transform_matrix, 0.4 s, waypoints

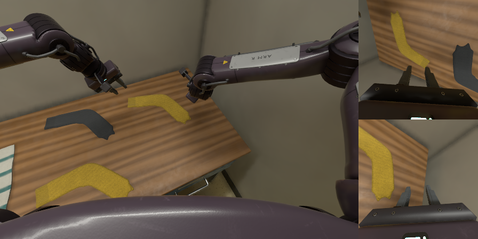R 627 -82 981, 69 -6 -72, 52 -64 56, 40. L 571 248 1043, 35 -19 -92, -46 82 -34, 35. Base. Head 0 56. Camera 128 2 1477, 56 0 -83, 0 -100 0
right matrix: 0.496 0.525 0.692 0.627 0.764 -0.643 -0.060 -0.082 0.414 0.558 -0.719 0.981; gripper: 0.040
left matrix: -0.816 -0.464 0.345 0.571 -0.544 0.818 -0.187 0.248 -0.196 -0.341 -0.920 1.043; gripper: 0.035
base: 0.000 0.000 0.000
head: 0.002 0.977

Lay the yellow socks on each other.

right matrix: 0.599 0.209 0.773 0.634 0.351 -0.936 -0.020 -0.080 0.719 0.283 -0.634 0.968
left matrix: -0.660 -0.598 0.455 0.611 -0.736 0.637 -0.230 0.235 -0.152 -0.487 -0.860 1.024
head: 0.004 0.978
